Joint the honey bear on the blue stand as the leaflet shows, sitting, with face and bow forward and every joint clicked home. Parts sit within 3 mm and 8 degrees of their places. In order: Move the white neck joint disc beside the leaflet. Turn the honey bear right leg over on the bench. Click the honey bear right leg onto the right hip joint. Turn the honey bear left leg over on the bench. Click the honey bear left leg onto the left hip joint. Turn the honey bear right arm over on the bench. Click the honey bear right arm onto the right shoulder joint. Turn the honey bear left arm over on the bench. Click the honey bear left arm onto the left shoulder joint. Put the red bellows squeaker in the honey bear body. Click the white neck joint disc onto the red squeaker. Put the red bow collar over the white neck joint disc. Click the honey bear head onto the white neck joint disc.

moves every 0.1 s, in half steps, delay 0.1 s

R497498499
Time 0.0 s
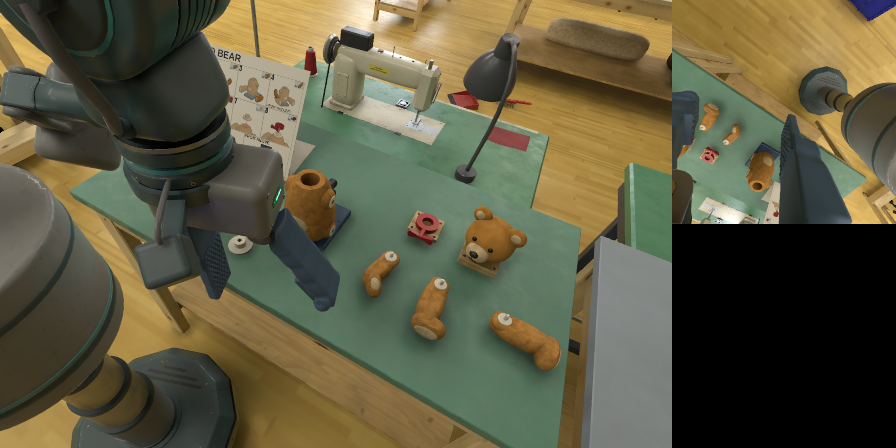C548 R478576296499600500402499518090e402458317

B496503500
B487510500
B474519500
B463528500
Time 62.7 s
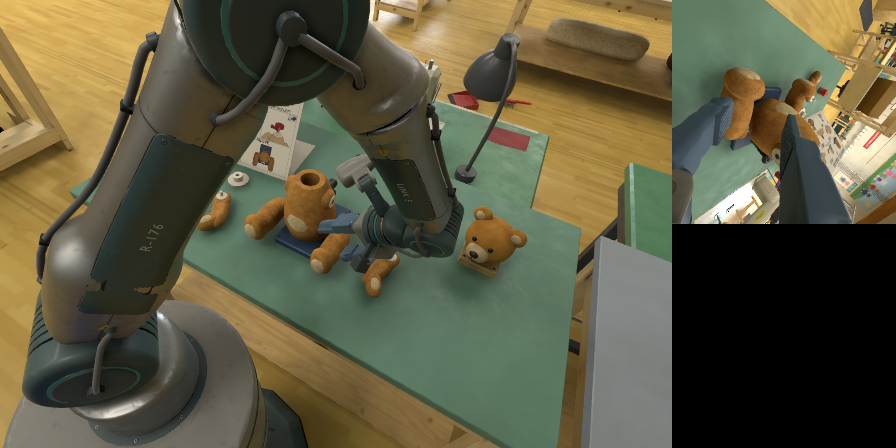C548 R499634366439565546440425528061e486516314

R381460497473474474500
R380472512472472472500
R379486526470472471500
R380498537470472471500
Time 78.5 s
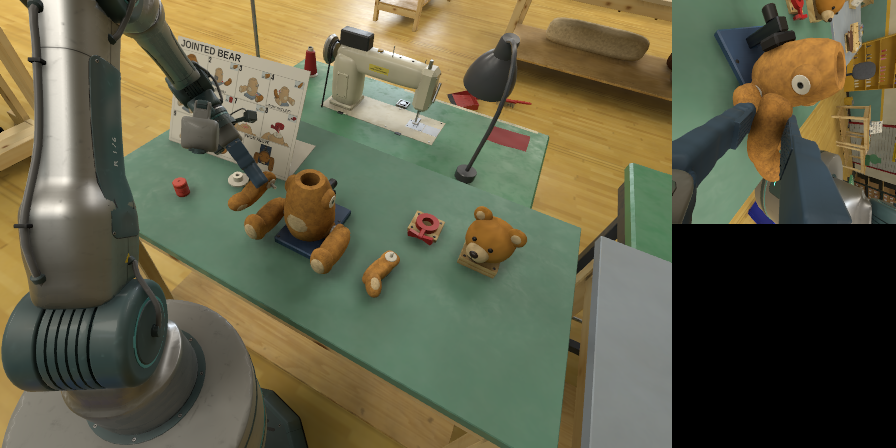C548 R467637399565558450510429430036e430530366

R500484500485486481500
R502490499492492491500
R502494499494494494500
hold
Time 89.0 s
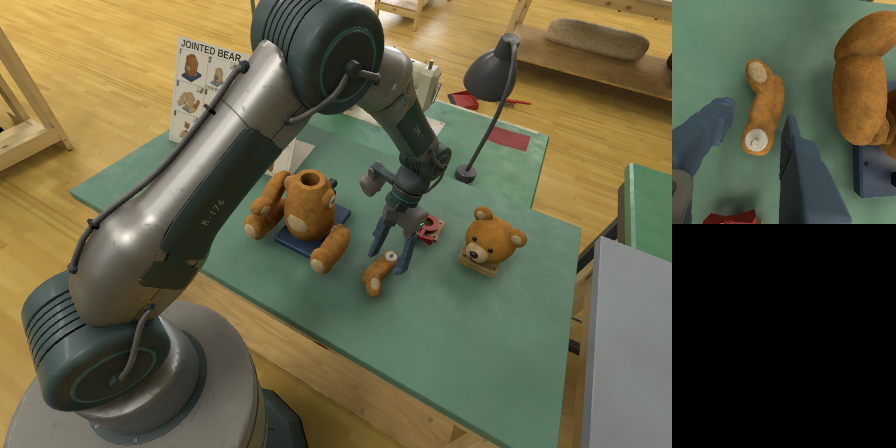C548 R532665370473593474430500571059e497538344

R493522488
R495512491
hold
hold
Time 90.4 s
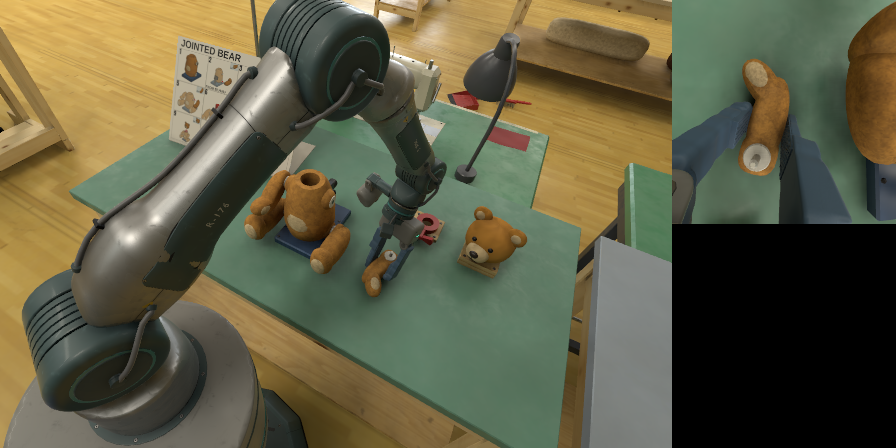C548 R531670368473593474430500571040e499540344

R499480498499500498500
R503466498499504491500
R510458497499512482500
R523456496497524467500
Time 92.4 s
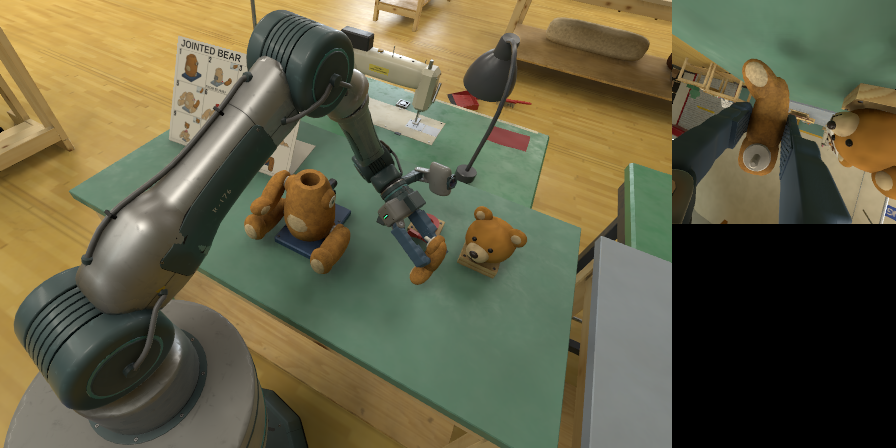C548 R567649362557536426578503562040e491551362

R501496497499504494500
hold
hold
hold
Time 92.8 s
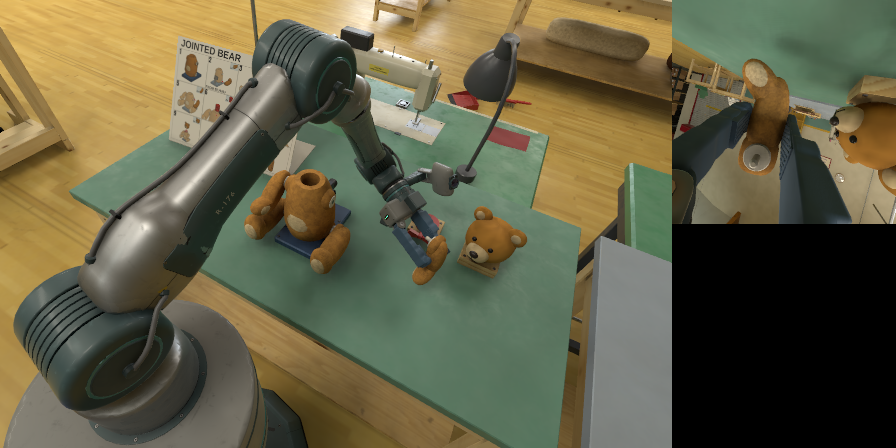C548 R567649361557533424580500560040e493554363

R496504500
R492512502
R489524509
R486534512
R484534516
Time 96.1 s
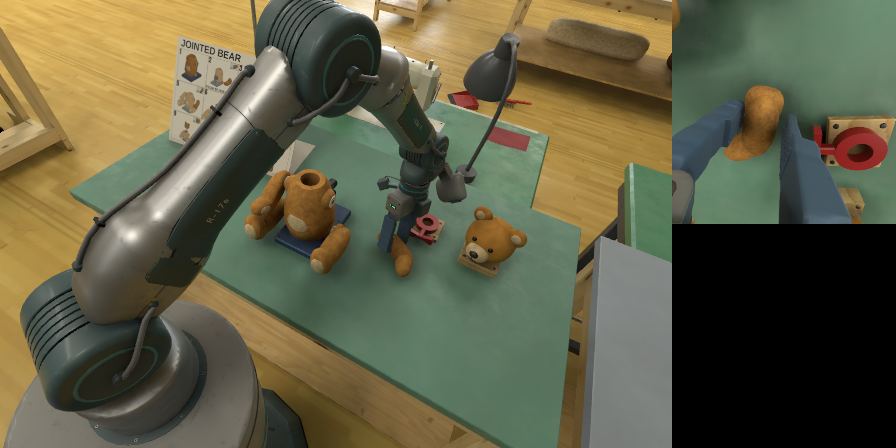C548 R550668386500599486578509562048e497541348

R486496499511500512500
R483496498514500517500
R484494500514500517500
R488496500
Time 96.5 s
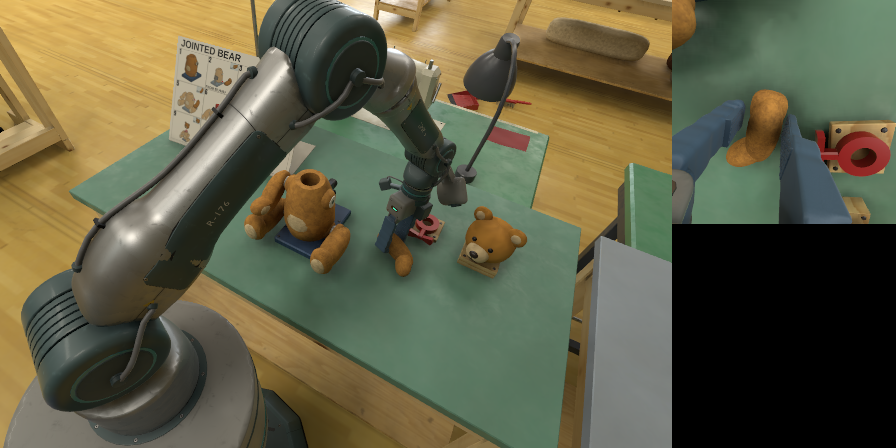C548 R548668386491599493577511563048e498540346

R494496501505500504500
hold
R497498499500500500460
R498498497500500500460
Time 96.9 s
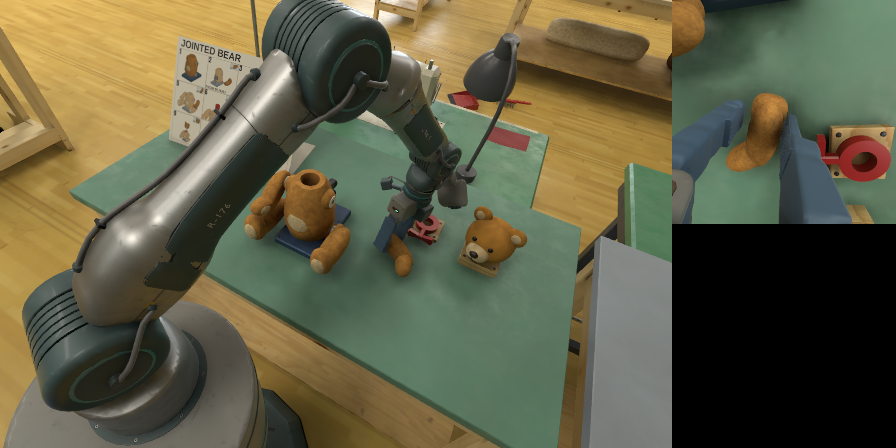C548 R547668387488599496576512563048e499540344

R499496498500500500460
R499496498500500500460
R497496499500500500490
R496498498500500500490
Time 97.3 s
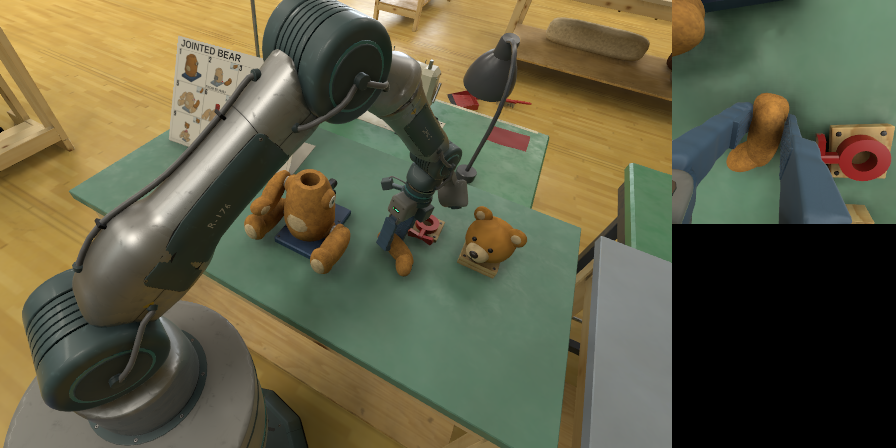C548 R547668386488599495576512563038e499540344

R497498499500500500490
R499498498
hold
hold
hold
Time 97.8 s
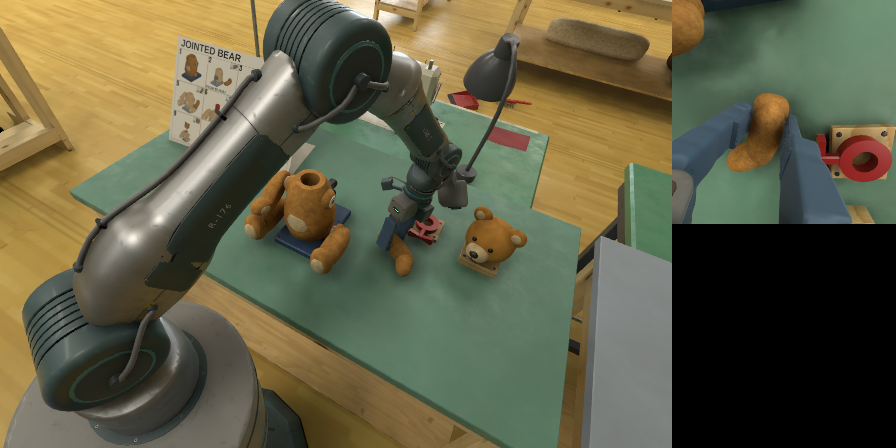C548 R547668386488599495576512563038e499541344

hold
R496490498
R496482498
R491468496500504504500
R483456494503506512500
R469446486504512528500
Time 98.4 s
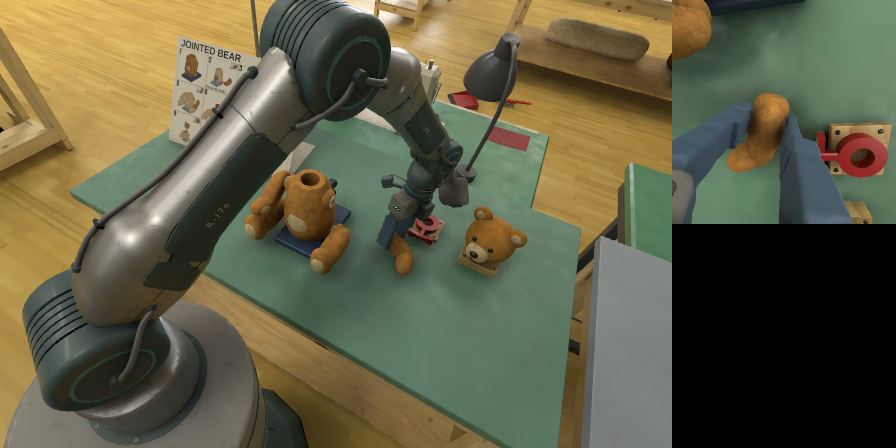C548 R547665386487599495577513563038e499539344

R454442480504518544500
R439444475506526559500
R427446473508528569500
R423448471511530575500
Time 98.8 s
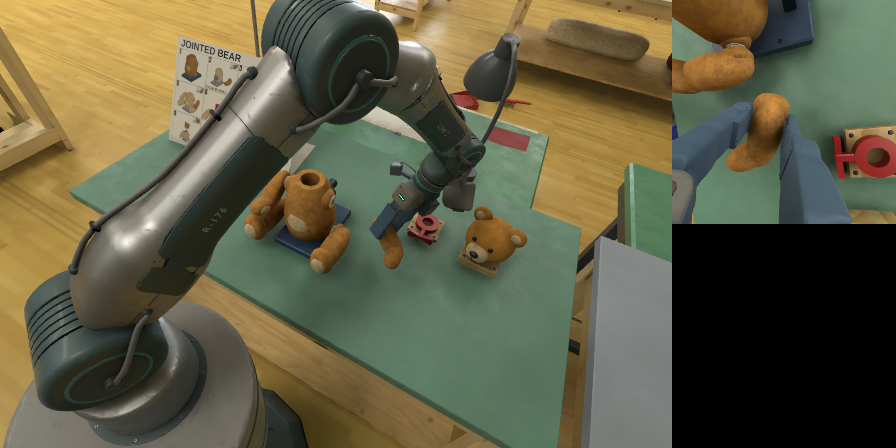C548 R539655383462592501578532554038e501538339

R423446471510532577500
R423446471511532579500
R427446473510532577500
R435450475509528568500
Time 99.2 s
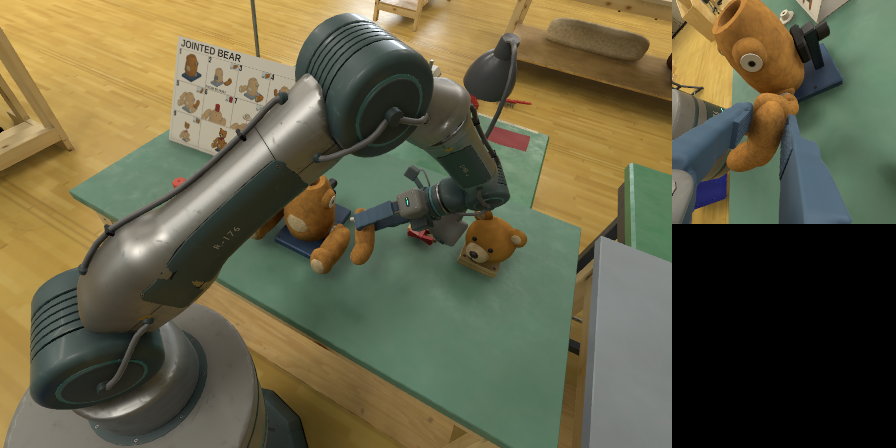C548 R524645378424562519564565541038e509542332

R449458479507522556500
R464470486506514538500
R481484490503508521500
R488490495502504511500
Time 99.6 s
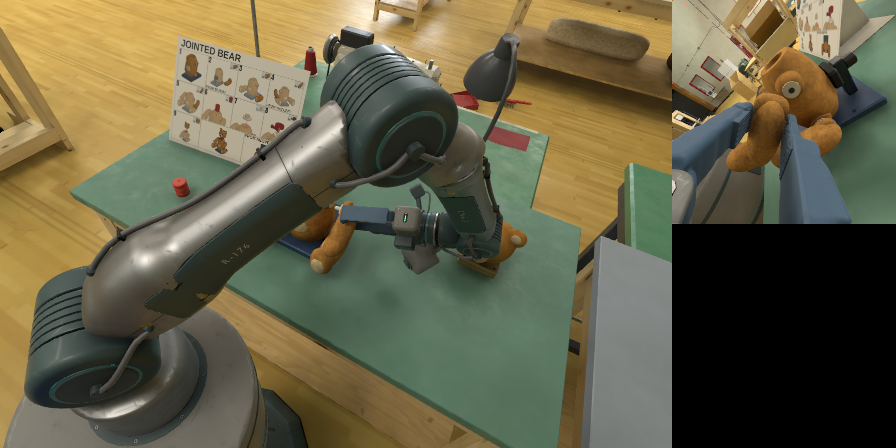C548 R514637374411528535541584537038e514546327

R491494496501504506500
R494494497500502504500
hold
hold
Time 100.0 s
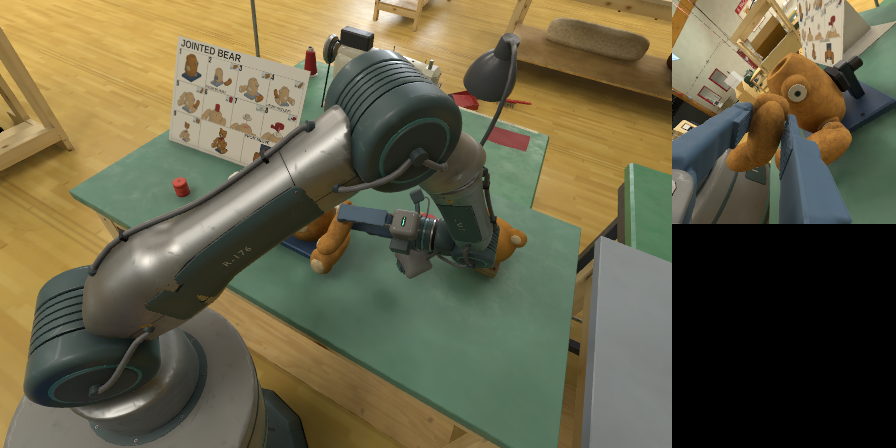C548 R512635373410523537537586536038e515547326

hold
R501508509
R503516521
R505524529
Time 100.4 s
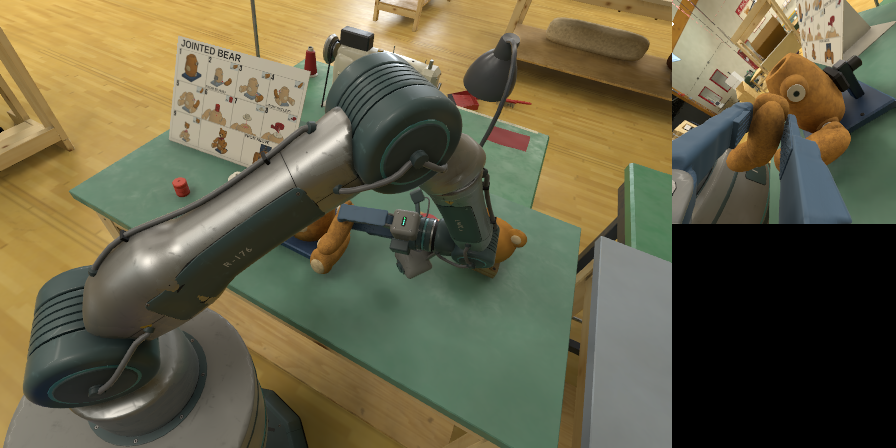C548 R513637374410522537536586536038e516548326

R506524531501502497500
R505520525
R501514518
R494506510
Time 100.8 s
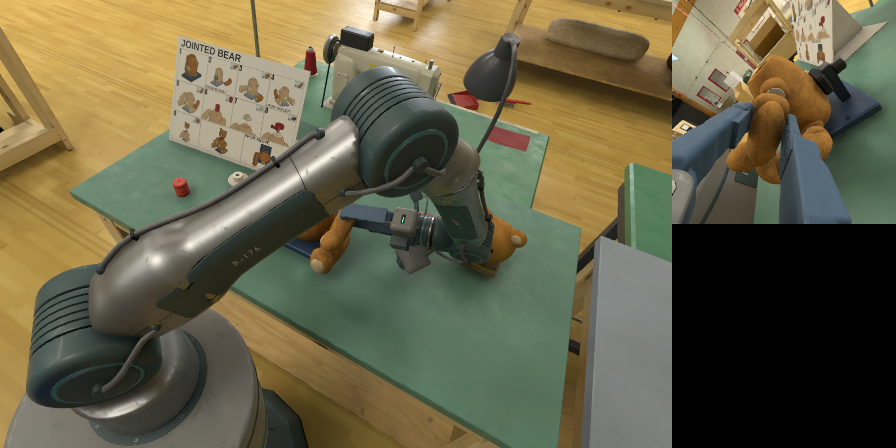C548 R514641380410523538537586536038e517553330

R490500506
R483496507499500498500
R480496509
R478496510
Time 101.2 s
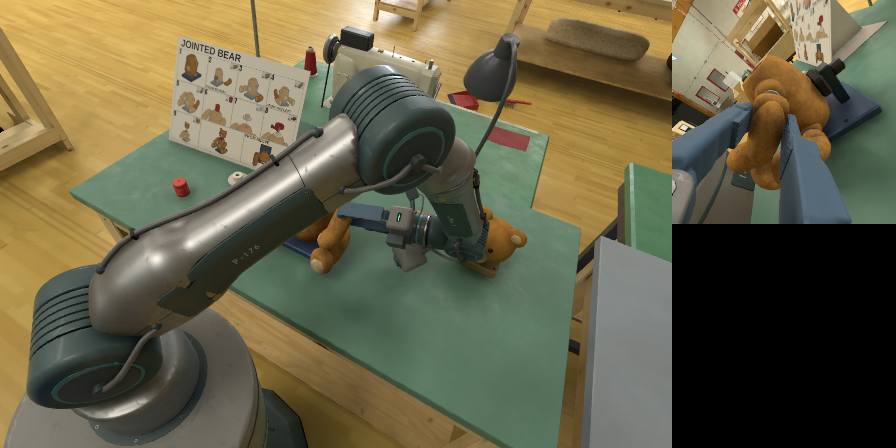C548 R512642382410524538538585536038e517553332

R477498509
R475498510
R477498509
R478498510
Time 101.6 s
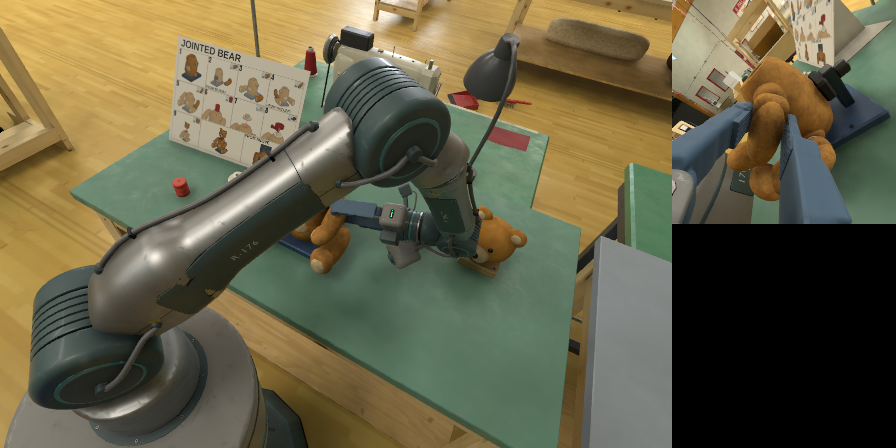C548 R509642384410523538537585536038e515552333

R482498508
R490498503
R498498497
R503498494
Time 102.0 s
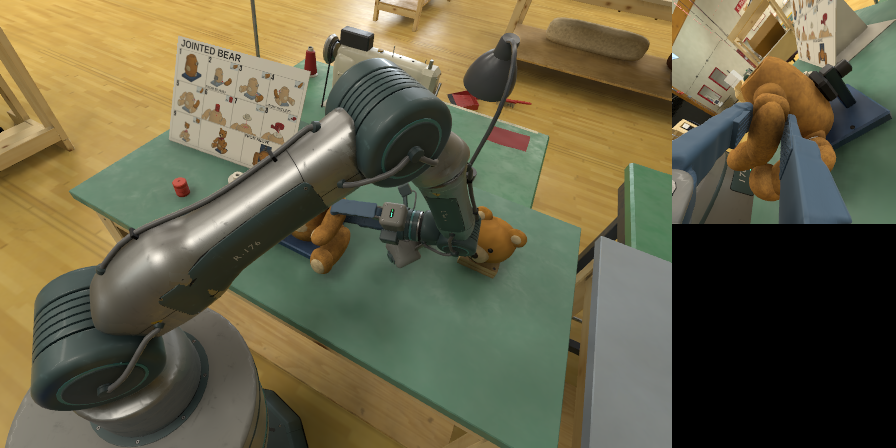C548 R509642384410523536537586537038e515552334

R509498492
hold
hold
R501498495
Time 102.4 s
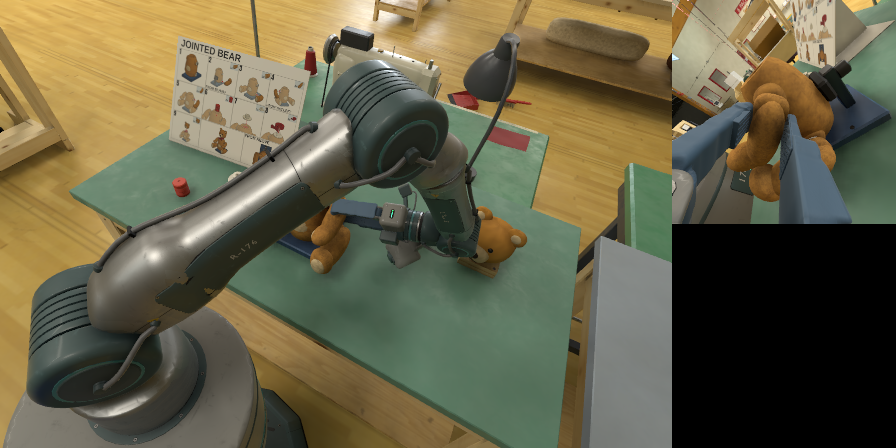C548 R509642384410523537537586537038e516552333

R496498498499502498515
R496498498
hold
R496496498
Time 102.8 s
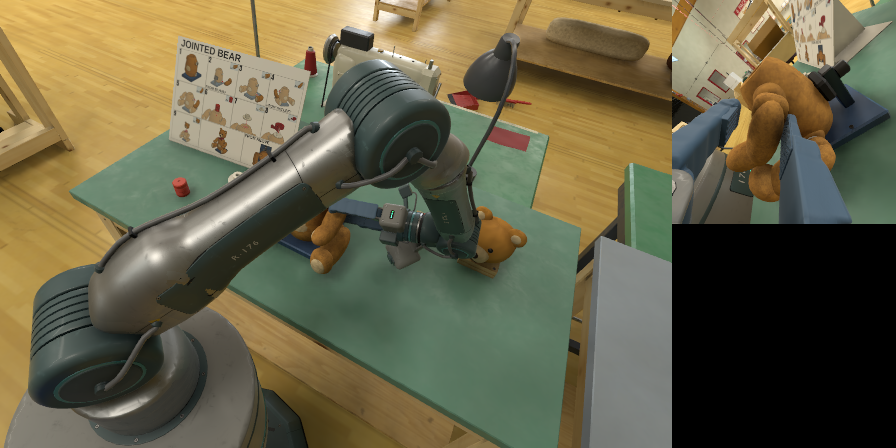C548 R509642384410523538537586536053e516552333

R498496497499500498500
R502496496
R510494494
R529492486
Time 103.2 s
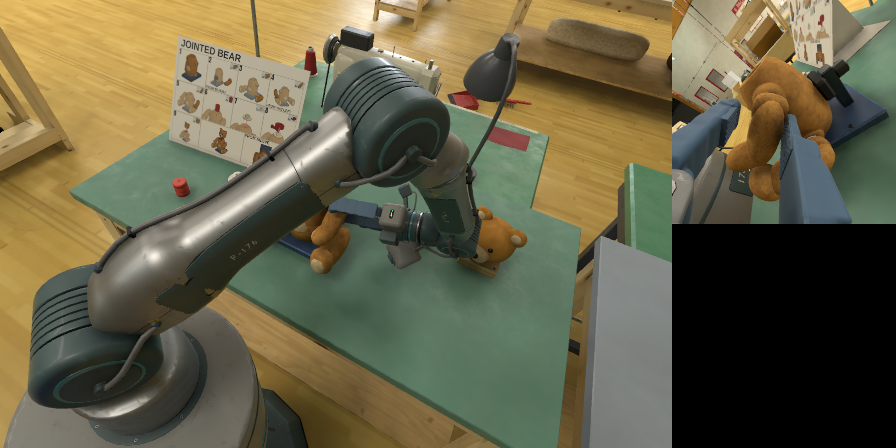C548 R510642384411524538538585536053e515552333

R545488478
R555488475
R554486478
R542488480
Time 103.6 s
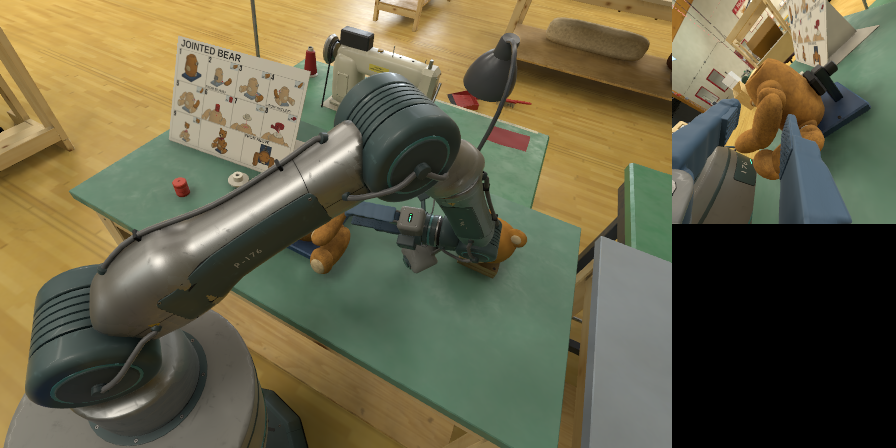C548 R519640380411524538538585536053e518554330

R527490487
R510494494
hold
hold
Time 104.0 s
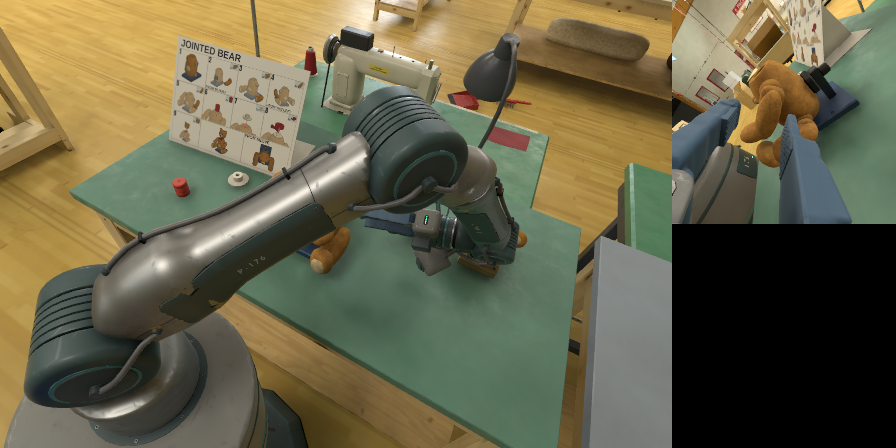C548 R525639378411524538538585536053e520556328

R489488493501498497500
R479478487500498496500
R458458480501496490500
R442442471501494486500
R425422462501490481500
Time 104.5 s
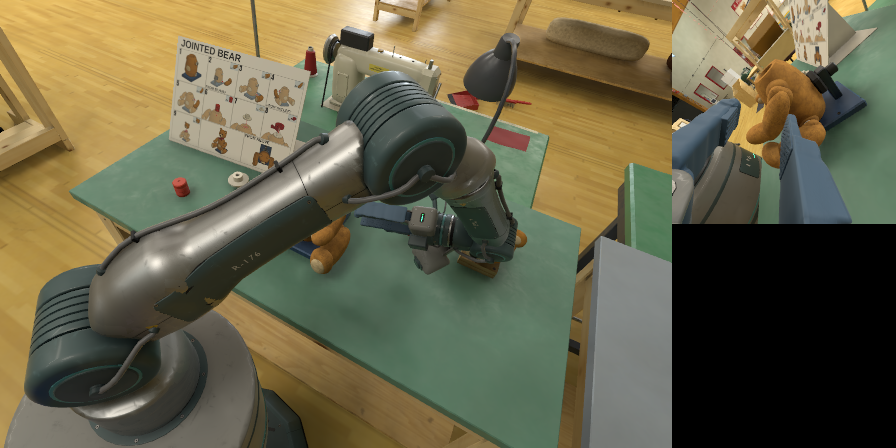C548 R521636376411526537540584536053e517550327

R415414457499488478500
R408410454499488478500
R407410455499488478500
R404416461499486475500
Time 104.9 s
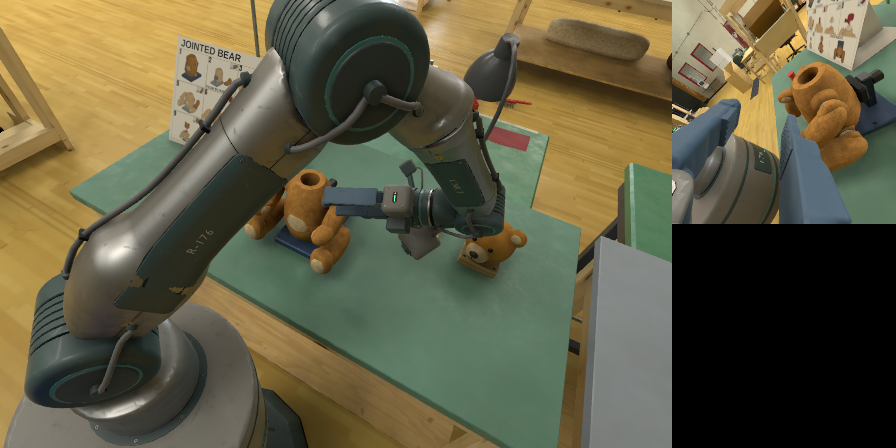C548 R505620368413539531549578539053e499527321

R398426471500484472500
R387436484498482469500
R381444495499482466500
R378456508498480464500
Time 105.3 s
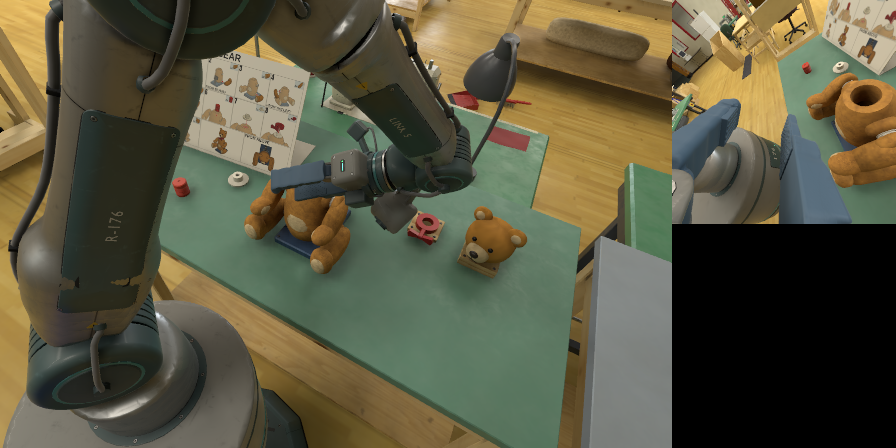C548 R485606362420555524559568544053e472509313

R378470517500480463500
R379486531500480463500
R381498541501480462500
R387512552501480462500
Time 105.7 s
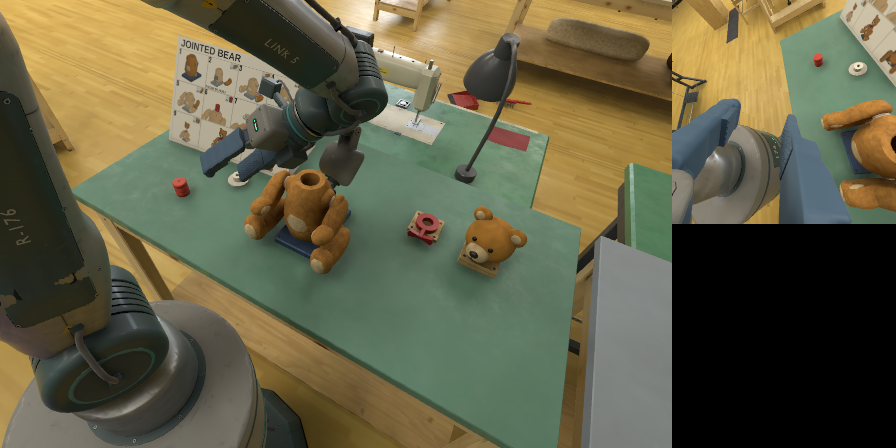C548 R461600366434574513568551552053e445501303

R393524562501482462500
R402538570501484465500
R409548578502484467500
R416556583502484471500
